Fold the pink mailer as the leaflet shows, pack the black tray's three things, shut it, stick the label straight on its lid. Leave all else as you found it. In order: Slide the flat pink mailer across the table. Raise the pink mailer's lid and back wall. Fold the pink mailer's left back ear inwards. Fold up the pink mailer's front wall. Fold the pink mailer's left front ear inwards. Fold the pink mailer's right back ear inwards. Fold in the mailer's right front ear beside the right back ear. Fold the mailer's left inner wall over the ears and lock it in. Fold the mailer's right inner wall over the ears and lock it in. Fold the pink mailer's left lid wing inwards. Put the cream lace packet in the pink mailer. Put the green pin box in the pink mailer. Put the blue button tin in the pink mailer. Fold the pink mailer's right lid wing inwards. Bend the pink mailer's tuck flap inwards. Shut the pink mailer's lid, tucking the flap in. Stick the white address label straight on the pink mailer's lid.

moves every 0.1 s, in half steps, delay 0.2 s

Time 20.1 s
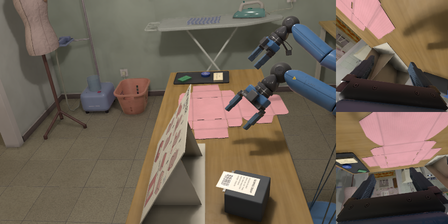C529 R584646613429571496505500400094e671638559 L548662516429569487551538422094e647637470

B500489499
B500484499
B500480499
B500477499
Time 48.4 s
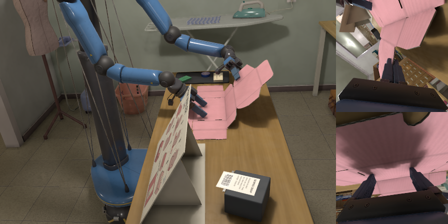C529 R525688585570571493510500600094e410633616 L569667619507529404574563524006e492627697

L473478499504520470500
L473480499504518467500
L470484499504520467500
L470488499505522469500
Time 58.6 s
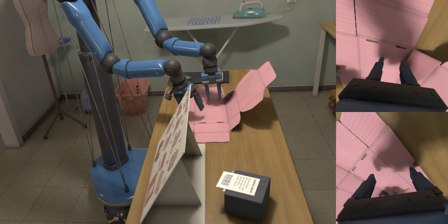C529 R509682582527595513416517551094e420628608 L538684604503599487600496497044e483623671

R472502492480454520500
R473502490482456519500
R479500493486466514500 L500500500
R487500496490480510500
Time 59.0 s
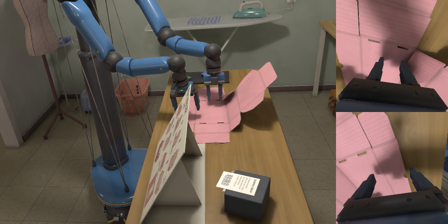C529 R502683580509599505402508515094e423627608 L538685603499599488600500496044e485621670

R496500499494490506500
R500500500
hold
hold
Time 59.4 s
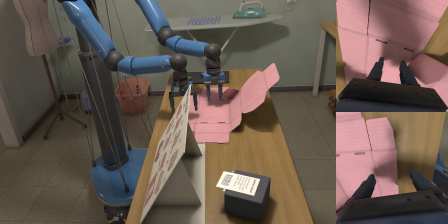C529 R501683580504600501400504505094e424626609 L538684603500599488600500496044e485621670

hold
L499500501
L497498503
L496496504
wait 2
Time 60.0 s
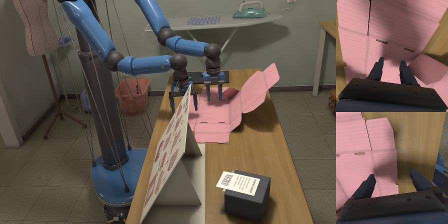C529 R501683580504600501400504505094e424626609 L538684603500599488600500496044e485621670

hold
R501504499500502500500 L504502493496504501500
R504510496500504500500 L513506484492508503500
R510518493500508500500 L521510476487512502500
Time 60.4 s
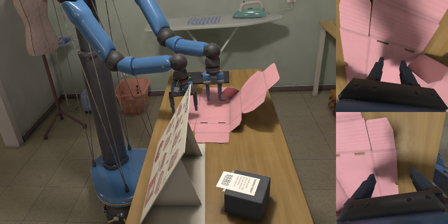C529 R501683580504600501400504505094e424626609 L537684604500599488600500496044e484621670

R514524491500510500500 L524518470484514502500
R515526490500510500500 L520524474487512502500
R515524490500510500500 L513526484493506501500
R510518493500508500500 L507528493
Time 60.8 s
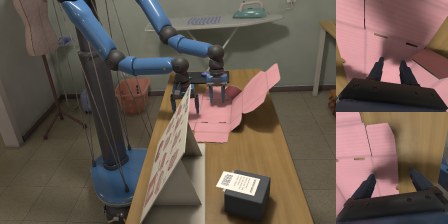C529 R503687578504600500401504512094e427624607 L542687598496598479599501487044e490617667

R507510496500506500500 L503530497499502499500
R508506497 L499536501
R516506496 L500542503
R524506493
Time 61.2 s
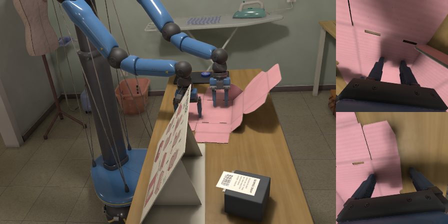C529 R505690577504600500402504517094e430622606 L544689596497597476599499485044e493613665

R530506493 L497542503501500501500
R527506493
R521504493
R514504494507500499500
